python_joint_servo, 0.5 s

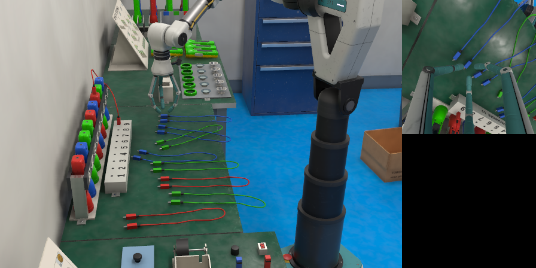R joints 74 93 -105 115 76 -62 -50, 353 -544 59, 0 0 -100, 24 97 0, 30, tips 0 -22 199, 18 11 200, -19 11 199. Torso joints 451. Base. Camera 1041 1111 863, -41 -79 -45, -89 46 0
arm.servo_j([1.285, 1.617, -1.825, 2.014, 1.326, -1.080, -0.875])
arm.gripper.move(0.030)
arm.move_thumb(0.000, -0.022, 0.199)
arm.move_index(0.018, 0.011, 0.200)
arm.move_middle(-0.019, 0.011, 0.199)
torso.move(0.451)
base.move(0.000, 0.000, 0.000)

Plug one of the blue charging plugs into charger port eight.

arm.servo_j([1.205, 1.563, -1.877, 1.968, 1.256, -0.957, -0.817])
arm.move_index(0.018, 0.010, 0.199)
arm.move_middle(-0.018, 0.011, 0.199)
